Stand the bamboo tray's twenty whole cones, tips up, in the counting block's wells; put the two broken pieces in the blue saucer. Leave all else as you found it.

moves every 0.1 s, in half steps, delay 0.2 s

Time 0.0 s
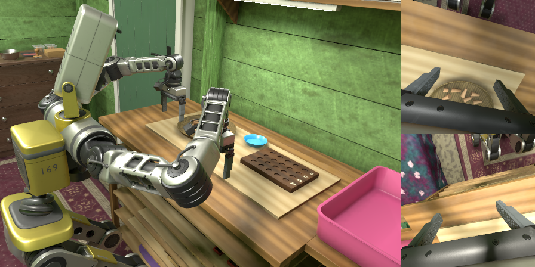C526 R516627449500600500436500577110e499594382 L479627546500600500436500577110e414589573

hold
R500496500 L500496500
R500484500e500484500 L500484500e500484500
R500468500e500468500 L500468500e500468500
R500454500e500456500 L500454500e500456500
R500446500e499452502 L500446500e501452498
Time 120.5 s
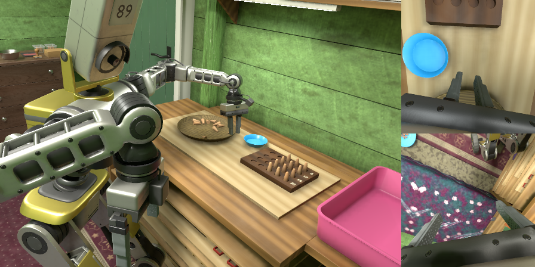C526 R480601349500600500523500597110e417568323 L541644553502600495412500453024e470588574

L447510600547500525500
L460516576531500516500
L473520546516502509500
L486520522
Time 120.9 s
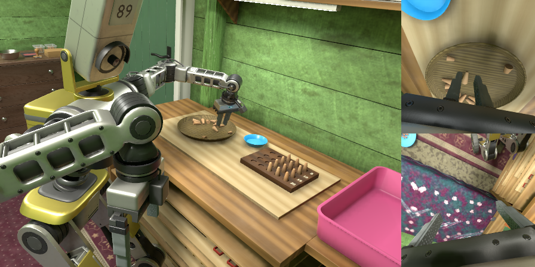C526 R480601349500600500523500597110e417568323 L530646575484594530412500452024e469589574

L495512509502500501500
hold
hold
L501500498
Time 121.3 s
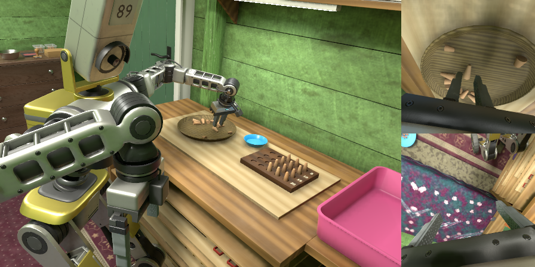C526 R480601349500600500523500597110e417568323 L529649577483593532412500453024e468589575

L500504500
L497516503
L495528509
L495532512
L495530509
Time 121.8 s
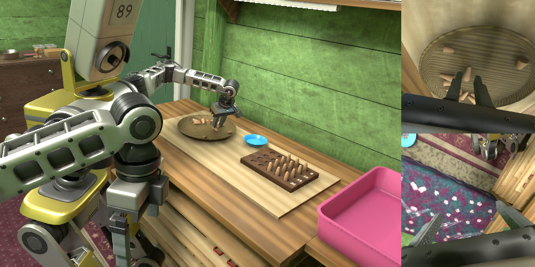C526 R480601349500600500523500597110e417568323 L528652578483593532412500453024e467589575

L498520506
L497510503
L499504502
hold
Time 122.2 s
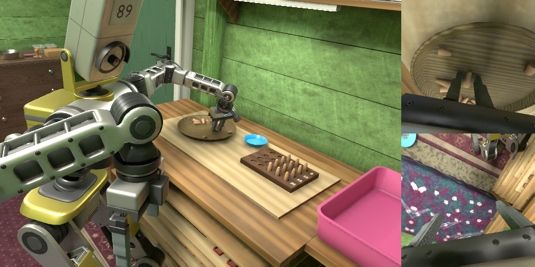C526 R480601349500600500523500597110e417568323 L527656579483593532412500453024e467590575

hold
L500500500500500500486
hold
hold
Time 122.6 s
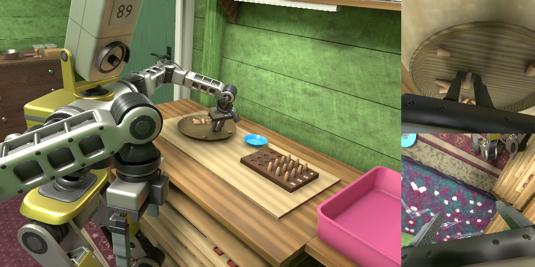C526 R480601349500600500523500597110e417568323 L527656579483593532412500453015e467590575

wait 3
L501484498
L505466497498498499500
L520450480491496489500
L539448462481496476500
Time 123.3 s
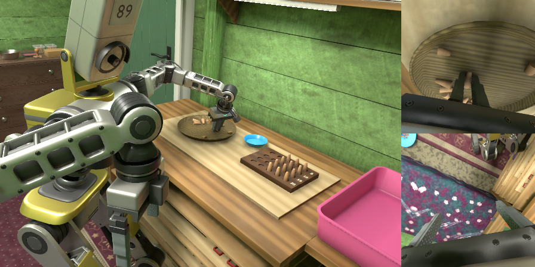C526 R480601349500600500523500597110e417568323 L528653579484594531412501452015e467590575

L564460436470492461500
L584476416460488452500
L594488407451486447500
L596494406444486443500
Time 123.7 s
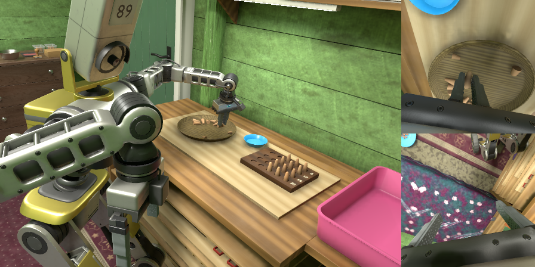C526 R480601349500600500523500597110e417568323 L540645567507599511417512446015e466589575

L591496407441488443500
L589498410440488447500
L585498415441490452500
L578498422445492457500
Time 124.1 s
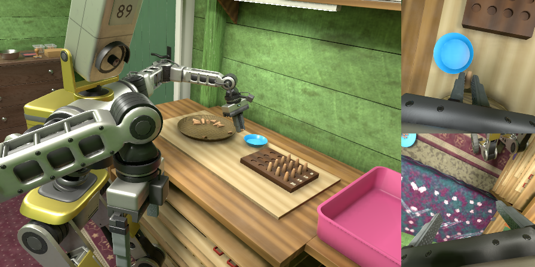C526 R480601349500600500523500597110e417568323 L560643547545586474428517432015e465590575

L562500438455494466500
L551500454464496474500
L540502463475498480500
L533504471481498486500
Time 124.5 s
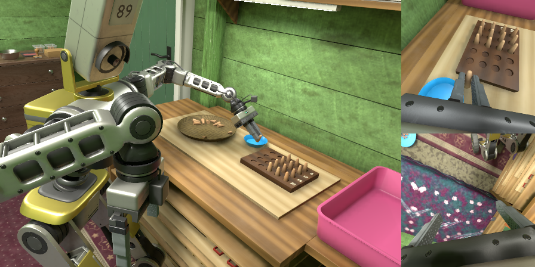C526 R480601349500600500523500597110e417568323 L573643533565559451435509425015e470589574

L528502474484498488500
L526500473482498490500
L528500471482500490500e533502489
L530504468484500488500
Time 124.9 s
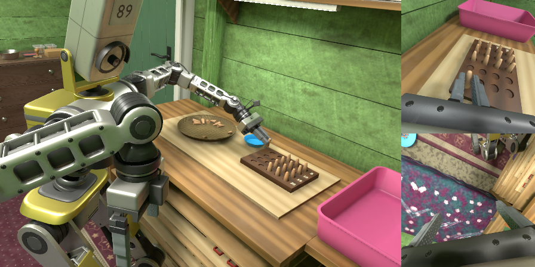C526 R480601349500600500523500597110e417568323 L580643527570545445437505423015e477590572

L536504468484500488500
L535512466487500491500
L531512474
L521514482497498497500
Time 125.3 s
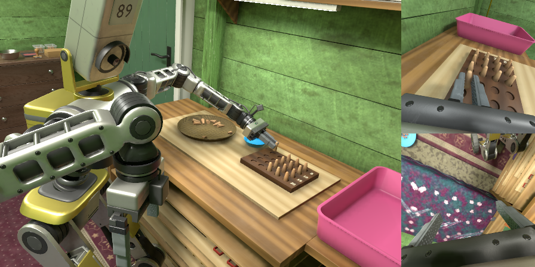C526 R480601349500600500523500597110e417568323 L586644521573535441436501423015e485593568

L511508491
L503504497
hold
hold
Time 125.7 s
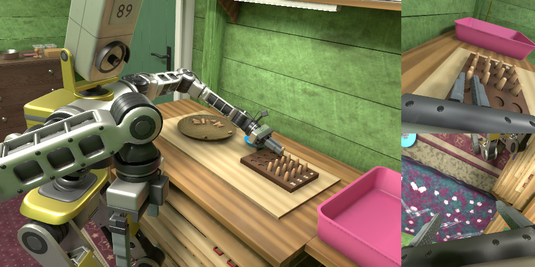C526 R480601349500600500523500597110e417568323 L590647517574532440437500422015e487595566

L499506502502500501490
L499512502504502501500
L500514500
L500512500
L500508500
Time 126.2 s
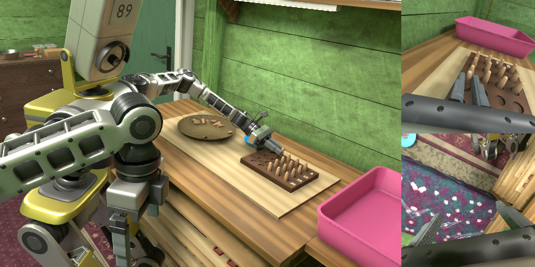C526 R480601349500600500523500597110e417568323 L590648518573533440436501423014e488596565

L500506500500500500511
hold
hold
hold
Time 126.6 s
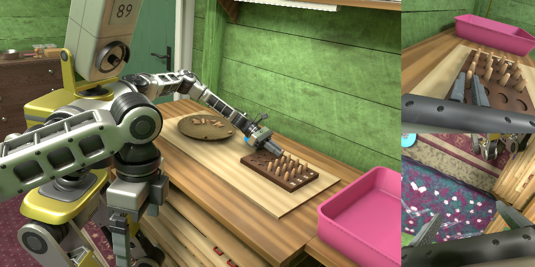C526 R480601349500600500523500597110e417568323 L590650518573534440436502423025e488596565

hold
hold
L486492509
L472484523502500501500
L459478538502500507500
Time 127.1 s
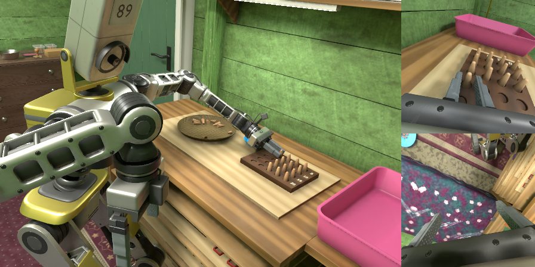C526 R480601349500600500523500597110e417568323 L588649519573534441436502423025e487596566

L453476544501500511500
L452480546501500517500
L456488544503500521500
L458492545505500525500
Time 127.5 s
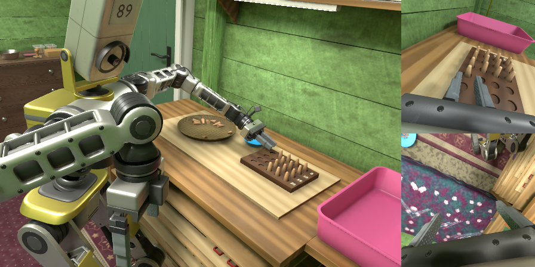C526 R480601349500600500523500597110e417568323 L579645527570540441437498423025e477591571

L452496549503498530500
L443498559507496538500
L433498571510496546500
L422500586512492556500
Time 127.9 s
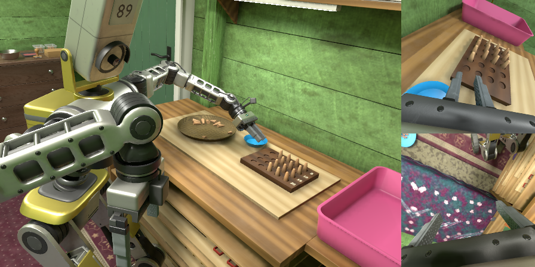C526 R480601349500600500523500597110e417568323 L569643538561556444439487422025e468590575

L412502595516488564500e472502505
L405502600520484568500e485504502
L406502601526482568500e497500500
L408502600527482566500e508496499
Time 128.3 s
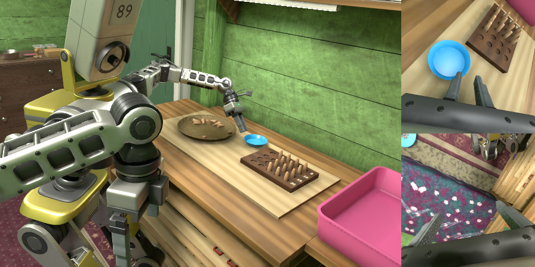C526 R480601349500600500523500597110e417569323 L548643560530586458459472413025e461590576

L406502599530480563500
L405502597532480560500
L405500597534482556500
L407502597535482551500
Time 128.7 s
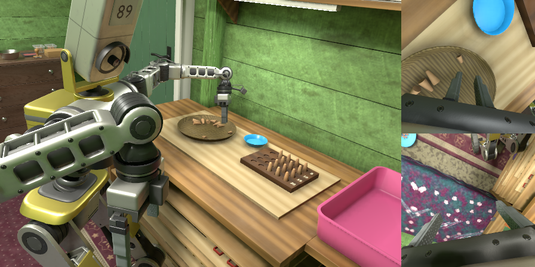C526 R480601349500600500523500597110e417568323 L529644581493598481484480403025e462589576

L410506594533484545500
L423512579525490532500
L442516558516494522500
L464520532508498512500
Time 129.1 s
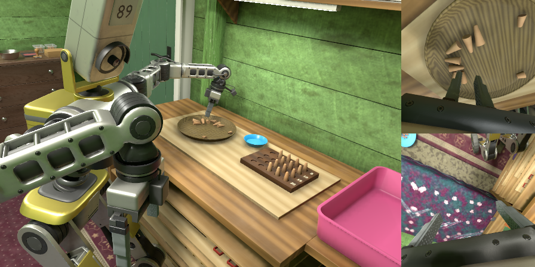C526 R480601349500600500523500597110e417568323 L511645599467594499498498400025e462589576

L481520513
L493512502
L498504499
hold
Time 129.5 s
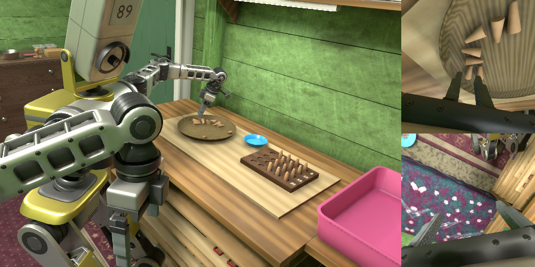C526 R480601349500600500523500597110e417568323 L507649602464593501498500400025e460588576

hold
L492514506
L485526508
Re500498500 L483526507500502500500e487508502
L490520502
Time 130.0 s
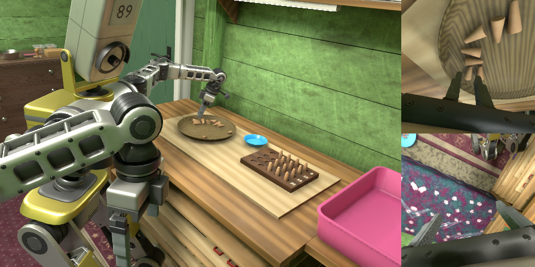C526 R480601349500600500523500597110e417568323 L506651603464593501498500400025e459588576

L497514497
L498510496
L500506494
L501506496
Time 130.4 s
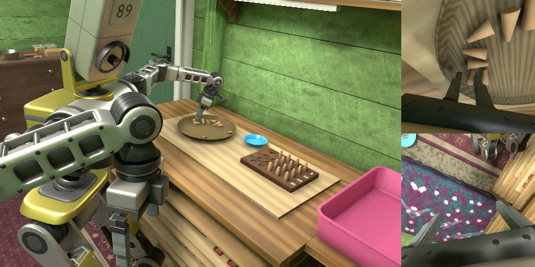C526 R480601349500600500523500597110e417568323 L504655603464593501497500400025e458589576

L500508497
L500508497
hold
L500502500
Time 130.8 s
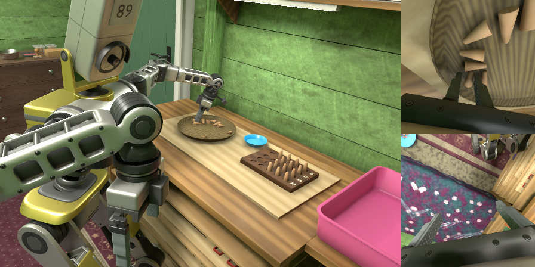C526 R480601349500600500523500597110e417568323 L504656602464593501497500400025e458589576

L500500500501500498485
L500500500
hold
hold
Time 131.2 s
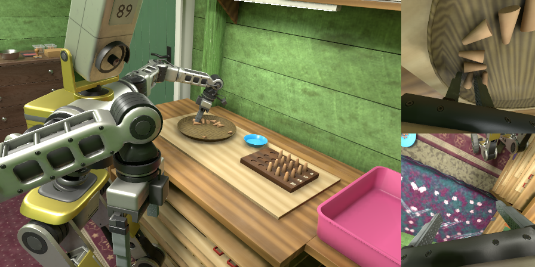C526 R480601349500600500523500597110e417568323 L504656602464593502497500400015e458589577

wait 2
L500484500
L504466495497500500500
L518452479488504495500
L538448456478510489500
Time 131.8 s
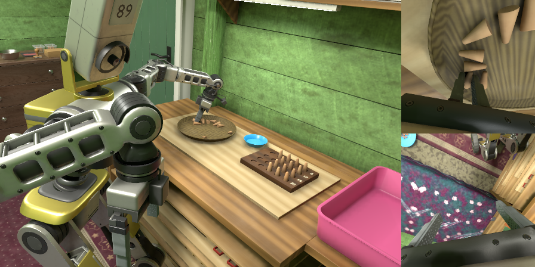C526 R480601349500600500523500597110e417568323 L504654602464593501497500400015e457589577

L562460429468518482500
L579476410460524476500
L587488401455528469500
L589494398452528464500
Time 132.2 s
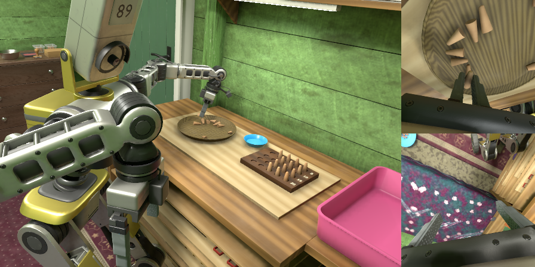C526 R480601349500600500523500597110e417568323 L514645591473595487486483402015e461589576

L589496398452528458500
L591498399454528452500
L591500399455526448500
L589500398458524445500
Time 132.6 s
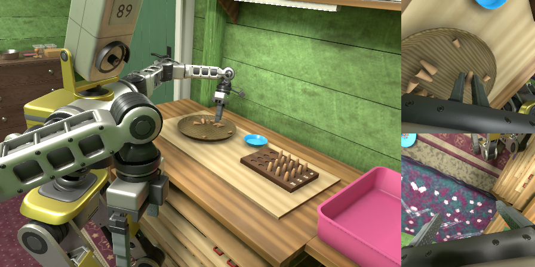C526 R480601349500600500523500597110e417568323 L533643569493591459459460418015e467589575

L588500399462522440500
L590500400466520439500
L590500400469516438500
L590500400473512439500
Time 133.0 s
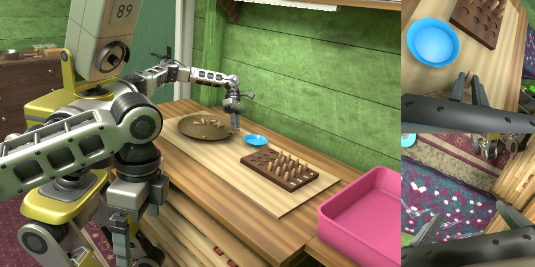C526 R480601349500600500523500597110e417568323 L552643547517572433429462441015e474589573

L590502400476508442500e558510476
L587504403481506446500e563518467
L578508417486502456500
L559516429489500470500
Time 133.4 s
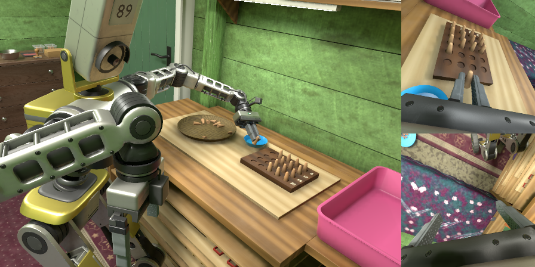C526 R480601349500600500523500597110e417568323 L570643526535546419412486454015e485592567

L539516452495498482500
L522518472
L509512487
hold
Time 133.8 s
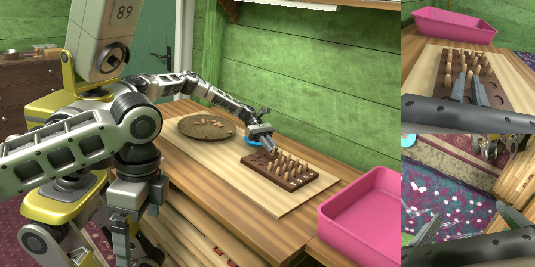C526 R480601349500600500523500597110e417569323 L582646512543533416411501455015e493597562

hold
L499502502
L499502502500500503490
L500508500500500506500
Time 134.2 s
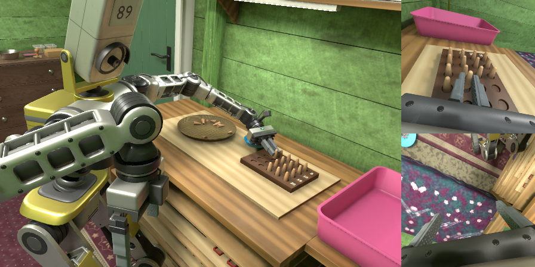C526 R480601349500600500523500597110e417569323 L582647511543534416411501455015e493597561

L501512498499500507500
L501516498499500507500
L500514500
L500510500
